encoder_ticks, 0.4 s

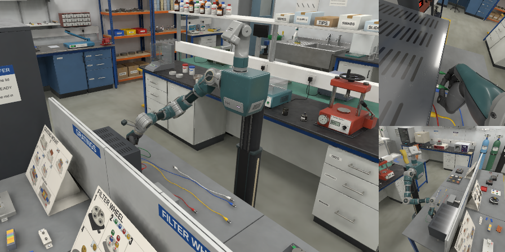R joints 21 43 -23 98 15 -100 126, 534 -369 107, 37 11 -92, -19 -96 -19, 0, tips 15 35 107, 19 55 109, 7 46 63, -10 43 56, -22 42 51. Torso joints 845. Base. Camera 1209 961 946, -59 -69 -42, -77 64 1
2285,2533,1783,3160,2214,914,3487,0,15,35,107,19,55,109,7,46,63,-10,43,56,-22,42,51,845,0,0,2048

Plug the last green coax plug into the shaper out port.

2286,2547,1781,3185,2229,896,3495,5,15,31,107,18,59,109,7,46,62,-11,43,56,-21,42,51,845,0,0,2048
